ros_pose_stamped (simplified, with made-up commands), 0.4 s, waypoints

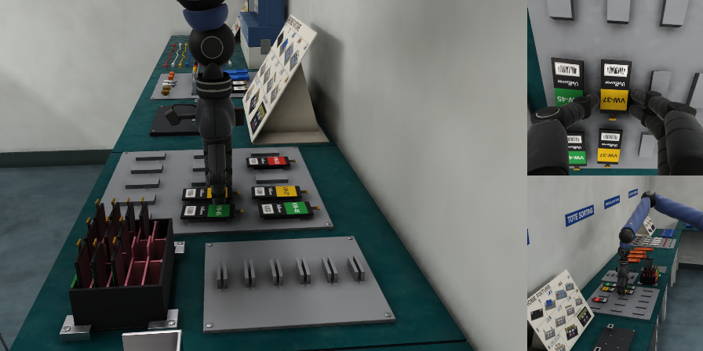R 694 -143 23, 1 2 -100, 20 98 2, 51, tips 0 -38 176, 15 35 178, -15 36 178. Camera 535 -1006 416, 25 89 -39, 96 -27 0
pose: {position: {x: 0.6944, y: -0.1427, z: 0.0226}, orientation: {x: 0.100, y: 0.995, z: 0.011, w: 0.005}}
gripper: {position: 0.0510}
thumb: {thumb_x: 0.0000, thumb_y: -0.0379, thumb_z: 0.1764}
index: {index_x: 0.0152, index_y: 0.0355, index_z: 0.1777}
middle: {middle_x: -0.0152, middle_y: 0.0358, middle_z: 0.1779}

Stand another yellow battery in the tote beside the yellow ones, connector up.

pose: {position: {x: 0.6943, y: -0.1431, z: 0.0227}, orientation: {x: 0.100, y: 0.995, z: 0.010, w: 0.002}}
gripper: {position: 0.0287}
thumb: {thumb_x: 0.0000, thumb_y: -0.0318, thumb_z: 0.1759}
index: {index_x: 0.0152, index_y: 0.0310, index_z: 0.1773}
middle: {middle_x: -0.0152, middle_y: 0.0308, middle_z: 0.1775}
